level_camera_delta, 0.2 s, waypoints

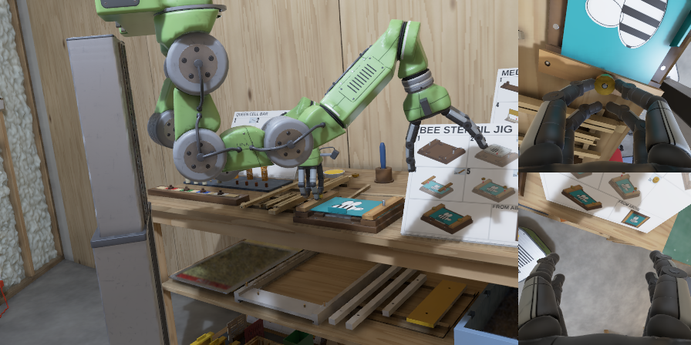R 374 215 1065, 34 94 6, 90 -30 -32, 126, tips 18 -74 147, 18 74 147, -18 74 147, -18 -74 147. L 125 399 1523, -1 100 0, -36 0 -93, 23, tips 19 19 146, 18 -20 147, -18 -10 143, -18 10 143. Base. Camera 461, -2 20 98, 100 10 0

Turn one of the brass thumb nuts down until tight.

R500500500t500500500i500500500m500500500r500500500 L500499501500506500484t500477489i500533482m500522488r500478488 B500500500
